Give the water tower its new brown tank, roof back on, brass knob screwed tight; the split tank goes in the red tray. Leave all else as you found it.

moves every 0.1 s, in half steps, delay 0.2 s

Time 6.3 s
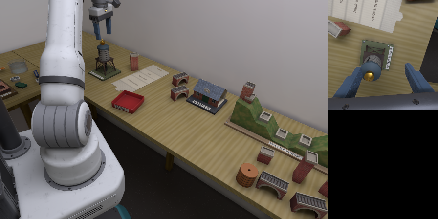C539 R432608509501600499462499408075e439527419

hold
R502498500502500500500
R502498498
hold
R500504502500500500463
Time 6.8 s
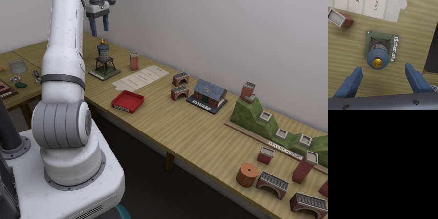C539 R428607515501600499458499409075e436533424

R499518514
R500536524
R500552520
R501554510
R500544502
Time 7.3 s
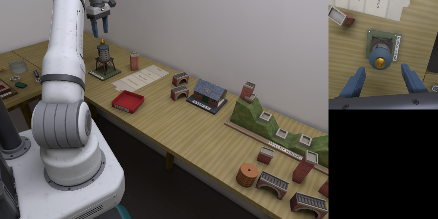C539 R428610517501600499458500409064e436537427

R500532500
R500518498
hold
hold
hold
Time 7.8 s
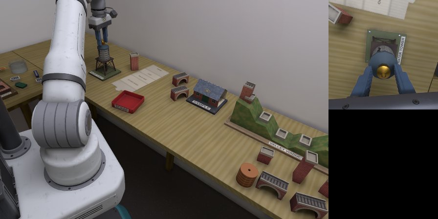C539 R428622519501600499458499409038e436540430

hold
R500500500500500500462
hold
hold
hold
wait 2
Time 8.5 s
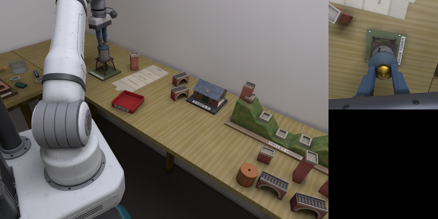C539 R428622519501600499458500409027e436540430

R500498500500492500500
R500498500500478500500
R500498500500452500500
R500498500500418502500
R500498500500396502500
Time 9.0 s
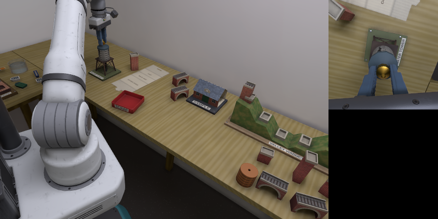C539 R428622519501600499469500405023e436540429

R500498500500388502500
R500498500500386500500
R500498500500386500500
R500498500500386502500
R500498500500388502500
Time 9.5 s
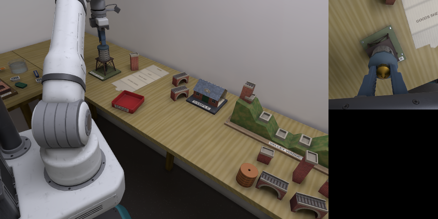C539 R428622519501600500561500421023e436539429

R500498500500388500500
R500498502500386500500
R500498502500386500500
R500498502500388502500
R500498502500388502500
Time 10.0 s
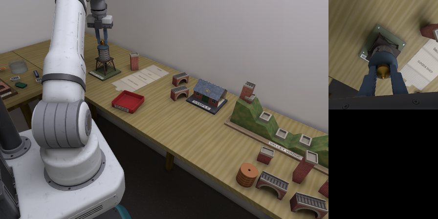C539 R428622519501600501599499513023e436539429

R500496502500386500500
R500496502500386500500
R500496502500386502500
R500496502498388502500
R500496502500388500500
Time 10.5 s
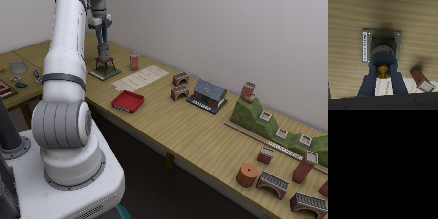C539 R428622519500600501539499592023e436539429

R500496502500386500500
R500496502500386500500
R500496502500386502500
R500496502500386502500
R500496502500394502500
